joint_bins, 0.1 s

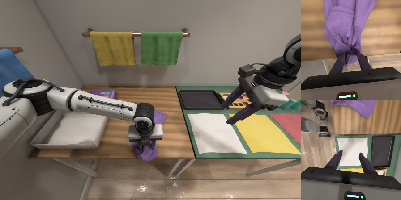R joints 113 72 -103 117 -81 89 -36, 407 -317 1013, 10 7 -99, 98 -17 9, 69. L joints 83 17 -104 110 78 -77 -81, 340 18 829, 0 -1 -100, 6 -100 1, 47. Torso joints 372. Base. Head 0 45. Camera 151 0 1344, 71 0 -71, 0 -100 0

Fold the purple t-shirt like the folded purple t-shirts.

128 128 128 128 128 128 128 137 128 128 128 128 128 128 128 101 128 128 128 128 128 128
